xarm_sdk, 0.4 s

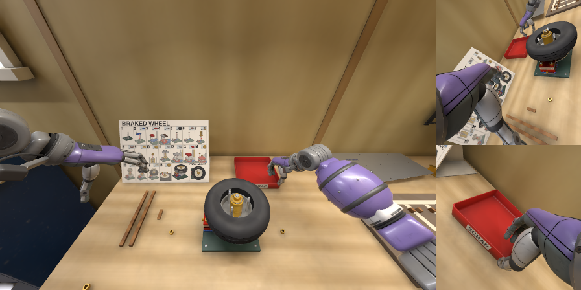R 599 -252 899, 0 0 -100, 97 25 0, 40, tips 15 20 125, 24 74 125, 6 75 125, -10 40 66. L 423 264 1067, 0 0 -100, -71 71 0, 96, tips 15 26 115, 22 -118 116, 4 -119 117, -12 -120 113. Base. Head 0 34. Camera 158 0 1373, 83 0 -56, 0 -100 0
right.set_servo_cartesian([598.7, -252.2, 898.8, 179.9, 0.1, 104.2])
right.set_gripper_position(353)
right.move_thumb(15.1, 19.6, 124.6)
right.move_index(23.6, 74.3, 125.1)
right.move_middle(6.0, 74.7, 125.4)
right.move_ring(-9.9, 40.5, 65.7)
left.set_servo_cartesian([422.6, 264.5, 1067.4, -179.9, -0.2, -135.0])
left.set_gripper_position(850)
left.move_thumb(15.0, 25.5, 115.1)
left.move_index(21.6, -118.4, 115.9)
left.move_middle(3.7, -119.3, 117.0)
left.move_ring(-12.3, -119.9, 113.5)
base.move(0.0, 0.0, 0.0)
head.move(-0.1, 34.3)

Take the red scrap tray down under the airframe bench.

right.set_servo_cartesian([601.3, -269.4, 908.0, 180.0, 0.0, 122.6])
right.set_gripper_position(356)
right.move_thumb(15.2, 19.7, 124.6)
right.move_index(23.6, 74.8, 125.1)
right.move_middle(5.9, 74.8, 125.4)
right.move_ring(-9.9, 40.5, 65.8)
left.set_servo_cartesian([422.5, 264.9, 1067.4, -179.9, -0.2, -135.0])
left.move_thumb(14.3, 26.6, 114.6)
left.move_index(21.5, -118.3, 115.5)
left.move_ring(-12.2, -119.9, 113.5)
base.move(0.2, 0.0, 0.0)
